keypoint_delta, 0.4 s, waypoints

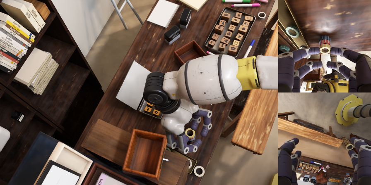R 716 1078 582, -17 98 2, -9 0 -100, 202, tips 29 -117 235, 29 116 235, -29 116 235, -29 -116 235. L 84 1220 305, 41 87 -29, 57 0 82, 32, tips 29 30 211, 29 -28 211, -29 -20 209, -29 20 209. Camera 1279, -11 92 39, 99 12 0

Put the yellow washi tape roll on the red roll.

Ri500500500m500500500r500500500 L500510500491500488509499513t500497498i500505498m500499500r500500500
